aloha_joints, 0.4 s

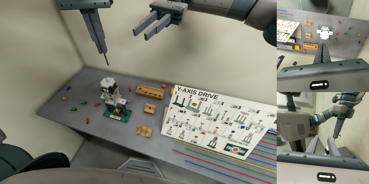R joints 109 17 -102 71 4 93 89, 500 56 1260, -79 55 -26, 57 82 0, 40. L joints 141 42 -108 116 -51 88 75, 458 190 1216, 5 -4 -100, -13 99 -5, 3. Torso joints 677. Base. Head 9 50. Camera 132 13 1397, 63 10 -77, 15 -99 0
[2.462, 0.731, -1.887, 2.023, -0.896, 1.530, 1.316, 0.02, 1.898, 0.297, -1.783, 1.243, 0.069, 1.619, 1.554, 0.31, 0.677, 0.000, 0.000, 0.000, 0.151, 0.872]

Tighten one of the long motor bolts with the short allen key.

[2.524, 0.716, -2.080, 2.039, -0.883, 1.454, 1.953, 0.00, 1.898, 0.297, -1.783, 1.243, 0.069, 1.619, 1.554, 0.31, 0.677, 0.000, 0.000, 0.000, 0.151, 0.870]
